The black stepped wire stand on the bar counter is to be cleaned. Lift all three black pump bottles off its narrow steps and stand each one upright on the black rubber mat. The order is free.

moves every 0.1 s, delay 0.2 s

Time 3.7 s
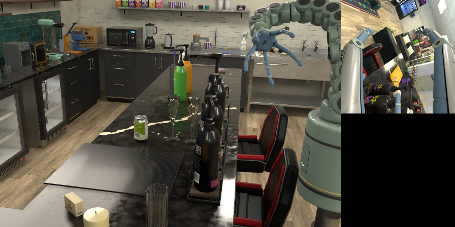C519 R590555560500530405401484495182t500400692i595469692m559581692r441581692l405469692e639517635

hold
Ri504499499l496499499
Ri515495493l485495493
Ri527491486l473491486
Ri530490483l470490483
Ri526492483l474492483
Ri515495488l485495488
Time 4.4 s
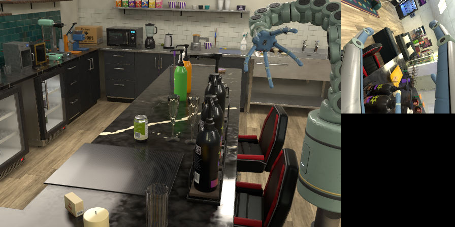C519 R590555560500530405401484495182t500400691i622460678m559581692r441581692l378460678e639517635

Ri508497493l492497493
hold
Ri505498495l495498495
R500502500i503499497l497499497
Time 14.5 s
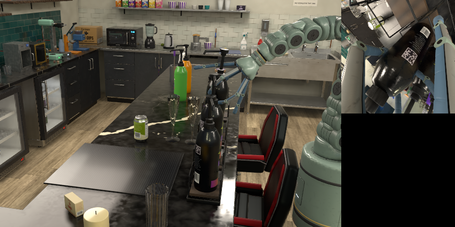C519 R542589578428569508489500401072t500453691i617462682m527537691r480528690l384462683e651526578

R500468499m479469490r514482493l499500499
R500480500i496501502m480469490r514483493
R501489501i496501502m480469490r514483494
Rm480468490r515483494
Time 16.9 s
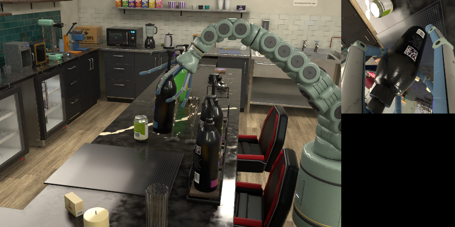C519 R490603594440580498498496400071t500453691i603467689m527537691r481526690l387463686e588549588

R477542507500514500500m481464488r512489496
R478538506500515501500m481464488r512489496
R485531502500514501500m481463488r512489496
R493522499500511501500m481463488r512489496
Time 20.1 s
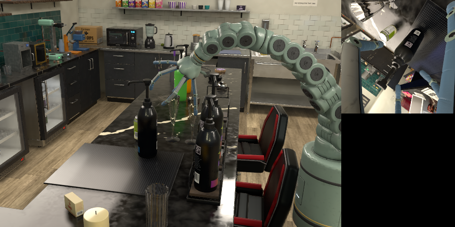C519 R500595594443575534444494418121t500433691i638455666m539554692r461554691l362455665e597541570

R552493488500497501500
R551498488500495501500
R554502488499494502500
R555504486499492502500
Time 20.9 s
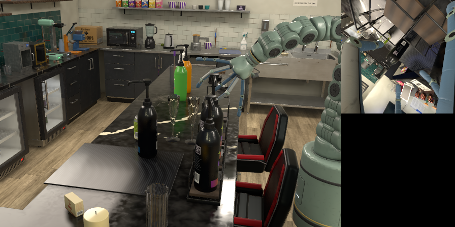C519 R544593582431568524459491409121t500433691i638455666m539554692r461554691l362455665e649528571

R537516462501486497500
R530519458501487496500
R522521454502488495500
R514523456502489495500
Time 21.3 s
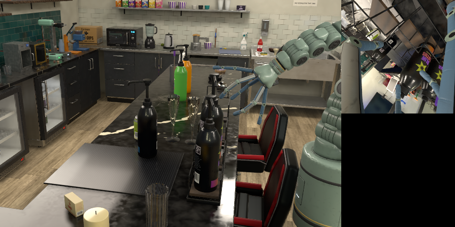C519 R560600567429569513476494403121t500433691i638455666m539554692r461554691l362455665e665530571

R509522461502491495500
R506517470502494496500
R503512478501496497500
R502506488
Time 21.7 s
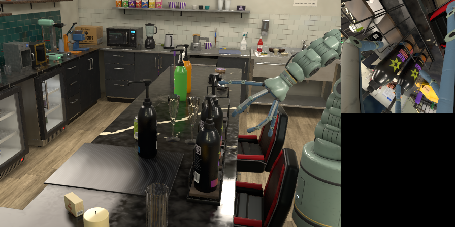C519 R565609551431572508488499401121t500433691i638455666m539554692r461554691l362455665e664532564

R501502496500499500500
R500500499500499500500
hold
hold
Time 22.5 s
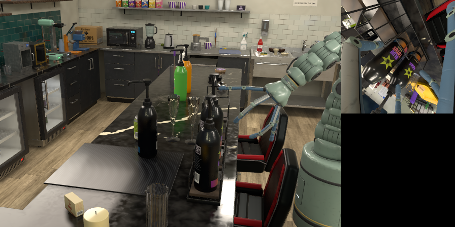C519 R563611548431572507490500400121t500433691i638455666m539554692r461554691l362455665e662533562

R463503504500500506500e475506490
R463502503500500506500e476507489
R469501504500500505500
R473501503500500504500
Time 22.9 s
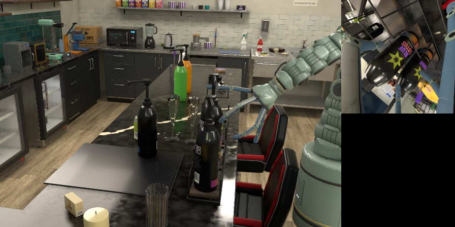C519 R549611549425566508490500401121t500433691i638455666m539554692r461554691l362455665e652535558

R481501502
R490500501
R495499501500499502500
hold
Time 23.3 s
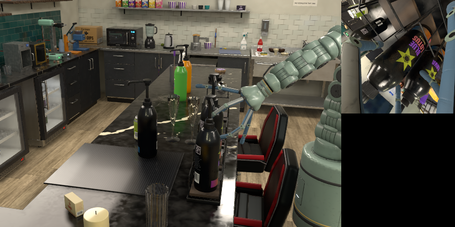C519 R540611550424564508489500401121t500433691i638455666m539554692r461554691l362455665e645536556

hold
R500500499500500500500
Rr501499500
R499501500t500506500m497495500r504495500
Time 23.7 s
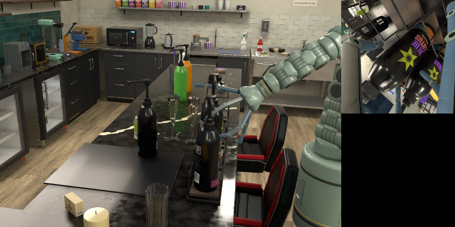C519 R539611550423563508490500400121t500433691i638455666m539554692r461554691l362455665e645537555

R497500501t500511500m493491500r507490500
R497500501t500511500m493490500r507490500
Rm493490500r507490500
Rt500504500m493490500r507490500
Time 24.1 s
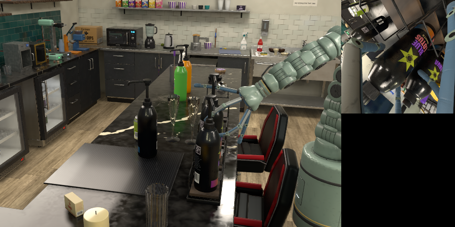C519 R538611550423563508490500400100t500444691i638455666m533546692r467545691l362455665e644537555

Rt500505500m493490500r507490500
Rt500509500m494492500r503496500
Rt500499500m497496500r500500501
Rt500509499i499500501m496494499r505494499l502501502
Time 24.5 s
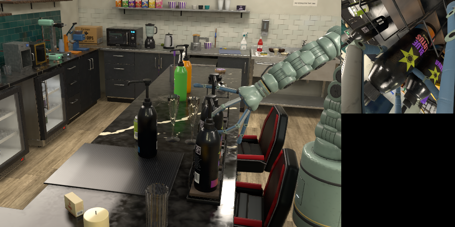C519 R539611550423563508490500400082t500448692i638455666m526536692r474536692l362455665e644537555

R499500500t500523496i492502507m489484496r512484496l505502505
Rt500537491i491503508m482475492r518475492l509503508
Rt500537490i491503507m481474491r518475491l509503507
Rt500539490i491503507m481473491r519474491l509503507
R501495500500500499500t500538490i491503507l509503507
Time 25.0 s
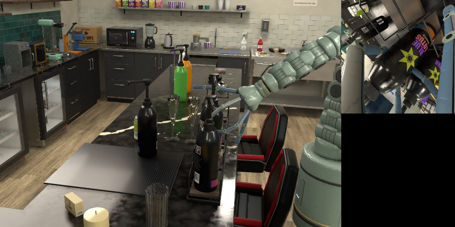C519 R538611550423563508490500400078t500449691i630458672m525534691r475534691l369457671e644537555

R502487500500500496500i491503506l509503506
R502474499499500496500i490503506l510503506
R501461500500500498500i490503506l510503506
R502454500500500499500i490503506m483476492r518474491l510503506
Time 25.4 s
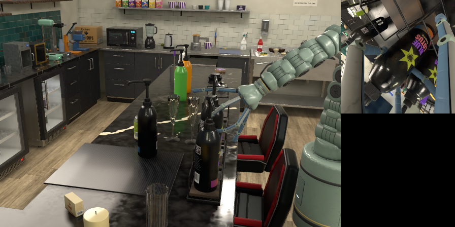C519 R539609550426566508490500400076t500449691i619461681m524533691r476534691l381461680e642533561

R502457500i490503505m483476492r518474491l509503505
R501466500r518474491l509503505
R502477500i495502502m483476492r518474491l506502503
R501485499
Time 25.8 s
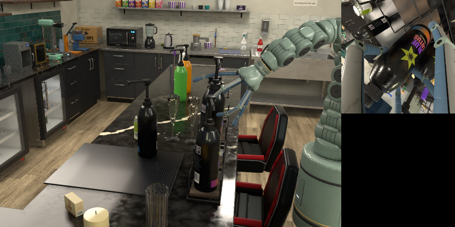C519 R539593551428569507490499400076t500449691i606466688m524533691r476534691l393465687e643528568

R501493500m484476492r517474491
R501498500m484476492r517474491
Rm484476492r517473491
Rm484475492r517473491
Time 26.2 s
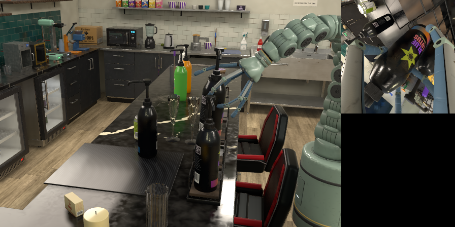C519 R539588550427568507490499400076t500449691i603467689m524533691r476534691l397467689e643527568

R497495498500499499500m484475492r517473491
R489492496500498496500m484475492r517473491
R476491497499497494500m484475492r516473491
R462490500499494494500m484475492r516473491
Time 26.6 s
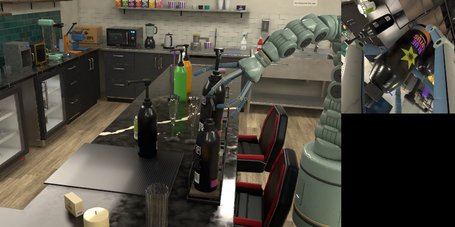C519 R538588550428569506491500400076t500449691i603467689m524533691r476534691l397467689e639527569

R454495506500492495500m484475492r516473491
R449500509501492499500m484475492r516473491
R449507506501493502500m485475492r516473491
R450514500501495502500m485475492r516472491
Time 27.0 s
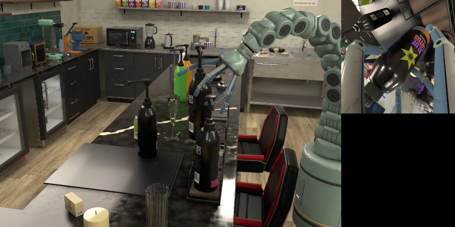C519 R522587550436577499500499400076t500449691i603467689m524532691r476534691l397467689e618531571

R453521493500497502500m485476492r515472491
R457527489m485476492r515472491
R461532489m485476492r515472491
R464537492m485476492r515472491
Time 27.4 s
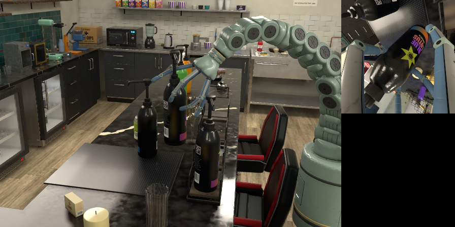C519 R500596550436577495507499400076t500449691i603467689m523532691r476534691l397467689e600542565

R465539495m485476492r515472491
R468540497m486476492r515472491
R473538498500501502500m486476492r514471491e477534488
R479534498500502502500m486475492r514471491e483530489
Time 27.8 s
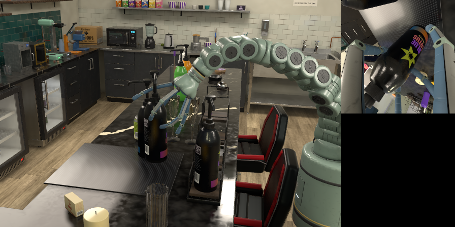C519 R485613548436576495507500400076t500449691i603467689m523532691r476534691l397467689e586558559

R487526497500502502500m486475492r514471491
R493517497500502501500m486475492r514471491
R498507497499502501500m486475492r514471491
Rm486475492r513471491
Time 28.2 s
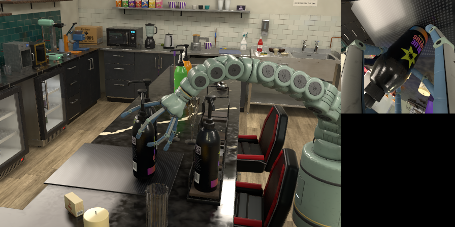C519 R476628548435576497504500400075t500449691i603467689m523532691r476534691l397467689e579568555

R502500499m486476492r513471491
Rm487476492r513471491
Rt500537491m487477493r514473492
R500503499t500518497m494489497r506486497
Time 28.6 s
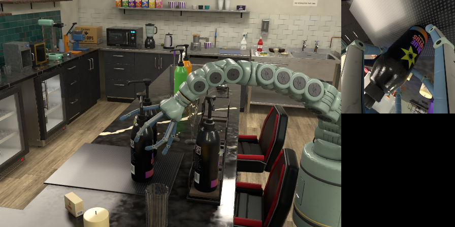C519 R476629548434575498503499400075t500449691i603467689m523532691r476533691l397467689e580569555

R500504499t500499500m500500501r500500501
Rm501501500r499501500
Rt500499500m501502500r499502500
Rm502502500r498503500
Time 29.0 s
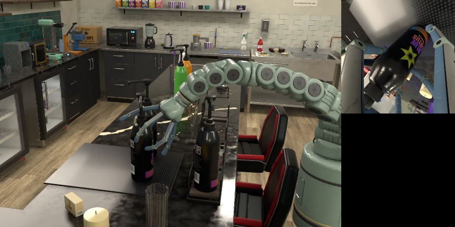C519 R476629548434575498503499400078t500446691i603467689m523532691r476534692l397467689e580569555

Rt500499500m502503500r498503500
R500502499t500494500i516495491m508511500r492510500l484495491
Rt500488500i520494489m512516500r490514500l477492487
Rt500484500i520494488m512517500r489515500l476492485
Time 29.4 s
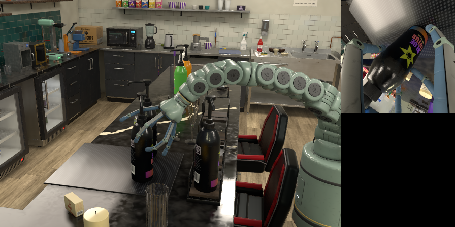C519 R476629547434575498503499400085t500443691i603466689m525535691r473537692l397466689e579569555

Rt500492500i517495488l483494487
R500499501t500501500i514495489l488496490
R504491503500502500500t500505500i511496491l492497493
R510481505499505501500t500504500i506498495
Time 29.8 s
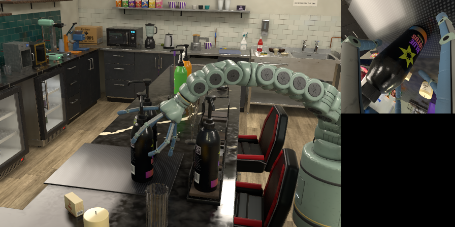C519 R476630547434575498503499400123t500428691i629458673m538553691r462553692l368457671e579569555

R518469506498508501500t500502500
R524462508498510501500l499500499
R531460508498511501500
R538462509497511501500
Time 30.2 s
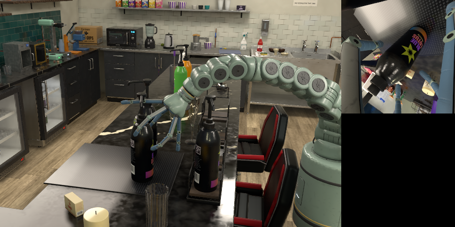C519 R481620550433574502494497400120t500433691i638455666m539553691r461553692l363455666e587560557

R544467508496509500500
R548474508495508500500i500500499e539469528
R552483506495506500500e540474531
R554489503495504500500i501500499e541477529
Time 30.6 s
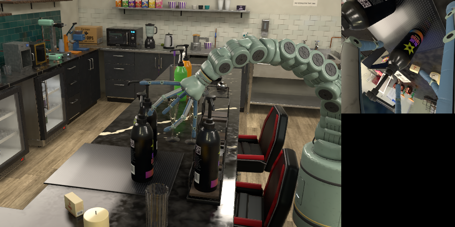C519 R497605553432573507481492402120t500433691i638455666m539553691r461553692l362455666e603544566

R554494501495502499500
R555497499497501499500
R556499494498500500500
R555503489500498500500
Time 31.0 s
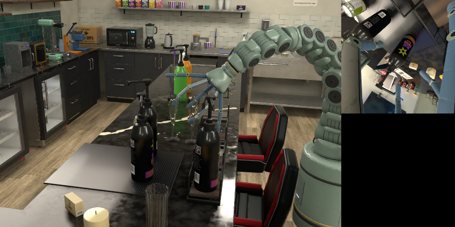C519 R520600553430571505476484404120t500433691i639455665m539553691r461553692l362455666e621535577

R552509483502497500500e537494498
R548514478503496499500e532497490
R542520471504496498500e525499479
R536525466505497498500e518501469
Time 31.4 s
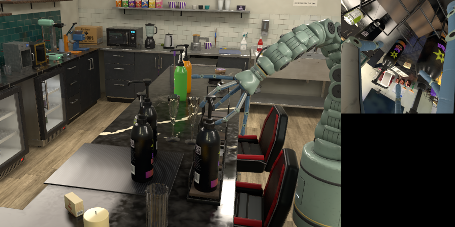C519 R542602548428569504480485403120t500433691i638455665m539553691r461553692l362455666e639532575

R529528461505497498500
R523530458506497498500
R517527461505497498500
R512523466504498498500
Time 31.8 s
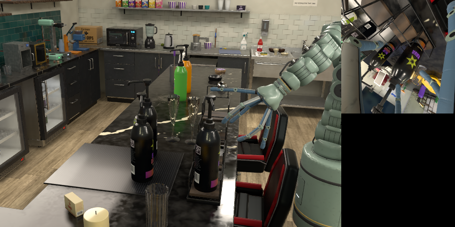C519 R557613533428569506484493402120t500433691i638455665m539553691r461553692l362455666e646534558

R508518476503499498500
R505512483503499499500
R503507492
R501503498
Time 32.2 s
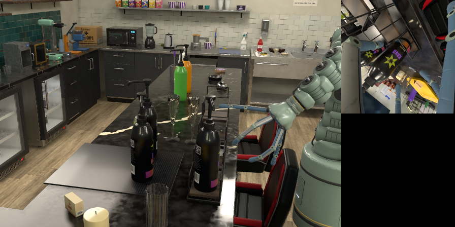C519 R561622520429570509486499401120t500433691i638455665m539553691r461553692l362455666e646537545

hold
hold
R492500501
R482501503500500501500
